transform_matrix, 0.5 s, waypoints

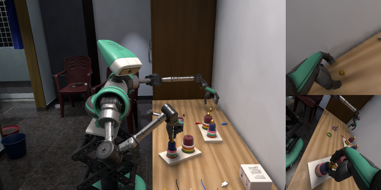R 400 -298 131, 1 1 -100, 32 95 1, 25, tips 16 28 124, 24 67 125, 7 70 128, -10 40 66, -21 39 60. L 752 328 78, 0 0 -100, -100 -7 0, 64, tips 15 -7 125, 24 -86 125, 7 -86 126, -10 -40 66, -22 -39 60. Base. Camera 314 -1359 742, -5 94 -33, 100 4 -4
right matrix: -0.947 0.320 0.006 0.400 0.320 0.947 0.012 -0.298 -0.002 0.013 -1.000 0.131; gripper: 0.025; thumb: 0.016 0.028 0.124; index: 0.024 0.067 0.125; middle: 0.007 0.070 0.128; ring: -0.010 0.040 0.066; little: -0.021 0.039 0.060
left matrix: 0.066 -0.998 -0.002 0.752 -0.998 -0.066 0.002 0.328 -0.002 0.002 -1.000 0.078; gripper: 0.064; thumb: 0.015 -0.007 0.125; index: 0.024 -0.086 0.125; middle: 0.007 -0.086 0.126; ring: -0.010 -0.040 0.066; little: -0.022 -0.039 0.060
base: 0.000 0.000 0.000

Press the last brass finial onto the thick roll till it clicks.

right matrix: -0.947 0.320 0.004 0.399 0.320 0.947 0.011 -0.298 0.000 0.012 -1.000 0.134; gripper: 0.026; thumb: 0.015 0.026 0.125; middle: 0.006 0.067 0.125; little: -0.022 0.039 0.059
left matrix: 0.067 -0.998 -0.001 0.751 -0.998 -0.067 0.001 0.329 -0.001 0.001 -1.000 0.080; index: 0.024 -0.086 0.126; middle: 0.007 -0.086 0.125; ring: -0.010 -0.040 0.065
